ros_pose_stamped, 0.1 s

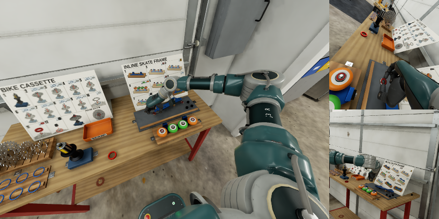R 536 -138 72, 0 0 -100, 29 96 0, 8, tips 18 30 106, 18 62 108, 7 44 64, -10 41 58, -22 41 52. Base. Head -23 48. Camera 127 -35 573, 62 -26 -74, -39 -92 0
pose: {position: {x: 0.5362, y: -0.1382, z: 0.0722}, orientation: {x: 0.149, y: 0.989, z: -0.001, w: 0.002}}
gripper: {position: 0.0081}
thumb: {thumb_x: 0.0180, thumb_y: 0.0302, thumb_z: 0.1064}
index: {index_x: 0.0183, index_y: 0.0622, index_z: 0.1079}
middle: {middle_x: 0.0067, middle_y: 0.0444, middle_z: 0.0643}
ring: {ring_x: -0.0102, ring_y: 0.0414, ring_z: 0.0577}
little: {little_x: -0.0215, little_y: 0.0408, little_z: 0.0521}
base: {forward: 0.0000, left: 0.0000, turn_left: 0.000}
head: {pan: -0.396, tilt: 0.835}

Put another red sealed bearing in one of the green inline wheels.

pose: {position: {x: 0.4848, y: -0.1709, z: 0.0727}, orientation: {x: 0.148, y: 0.989, z: -0.001, w: -0.002}}
gripper: {position: 0.0037}
thumb: {thumb_x: 0.0182, thumb_y: 0.0320, thumb_z: 0.1050}
index: {index_x: 0.0190, index_y: 0.0578, index_z: 0.1061}
middle: {middle_x: 0.0067, middle_y: 0.0446, middle_z: 0.0642}
ring: {ring_x: -0.0106, ring_y: 0.0416, ring_z: 0.0575}
little: {little_x: -0.0208, little_y: 0.0401, little_z: 0.0525}
head: {pan: -0.394, tilt: 0.835}
